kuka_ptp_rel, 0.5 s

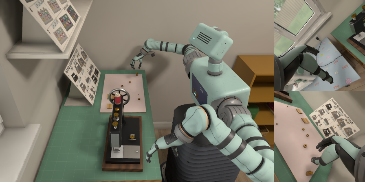R joints -31 66 43 89 122 -70 -21, 318 -629 114, 5 5 -100, 99 15 6, 30, tips 13 18 104, 20 61 105, 5 61 105. L joints 15 93 31 125 122 -106 74, 413 362 343, 0 0 -100, -100 0 0, 81, tips 13 10 103, 18 -89 104, 3 -90 105. Torso joints 188. Base. Camera 604 809 966, -16 -79 -59, -98 18 3

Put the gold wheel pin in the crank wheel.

R: PTP_REL {A1 -4.04, A2 -0.24, A3 1.19, A4 -1.95, A5 -7.01, A6 8.47, A7 14.49}
R: GRIP(30.4)
